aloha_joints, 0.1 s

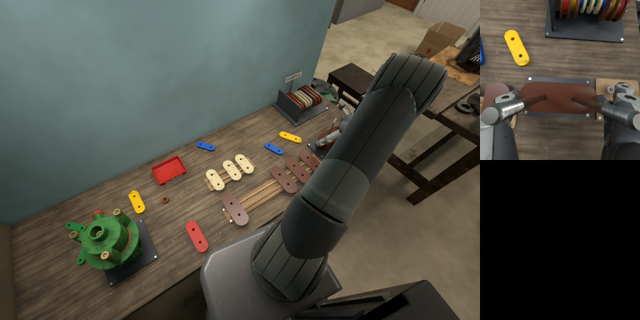R joints 62 52 0 86 30 47 -28, 473 -531 73, 45 7 -89, 19 -98 2, 141, tips 0 -85 176, 30 106 171, 0 79 179, -30 100 175. Torso joints 794. Base. Head -23 55. Camera 6 128 852, 53 -22 -82, -39 -92 0
[1.082, 0.909, -0.008, 1.502, 0.519, 0.822, -0.484, 0.92, 0.000, -0.085, 0.176, 0.030, 0.106, 0.171, 0.000, 0.079, 0.179, -0.030, 0.100, 0.175, 0.794, 0.000, 0.000, 0.000, -0.399, 0.958]

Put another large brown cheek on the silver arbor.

[1.090, 0.938, 0.002, 1.498, 0.536, 0.794, -0.497, 0.83, 0.000, -0.075, 0.179, 0.030, 0.109, 0.170, 0.000, 0.067, 0.182, -0.030, 0.100, 0.175, 0.794, 0.000, 0.000, 0.000, -0.399, 0.958]
